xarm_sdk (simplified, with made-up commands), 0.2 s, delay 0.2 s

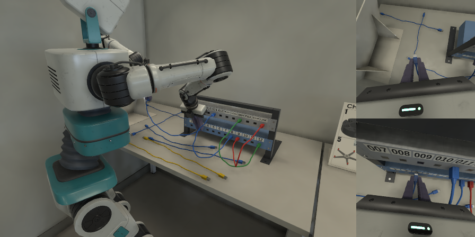R 563 -41 85, 48 12 -87, 25 -97 0, 13. L 411 236 220, 41 29 -87, 58 -82 0, 13. Base. Camera -151 -754 530, 58 73 -36, 78 -62 0
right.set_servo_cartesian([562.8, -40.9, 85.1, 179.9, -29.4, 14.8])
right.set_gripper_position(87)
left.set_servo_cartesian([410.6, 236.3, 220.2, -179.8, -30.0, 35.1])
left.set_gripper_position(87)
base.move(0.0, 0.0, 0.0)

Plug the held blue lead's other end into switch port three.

right.set_servo_cartesian([573.7, -38.6, 85.2, 179.8, -29.8, 14.9])
right.set_gripper_position(1)
left.set_servo_cartesian([411.0, 236.3, 220.0, -179.7, -29.9, 35.1])
left.set_gripper_position(2)
base.move(0.1, 0.0, 0.0)
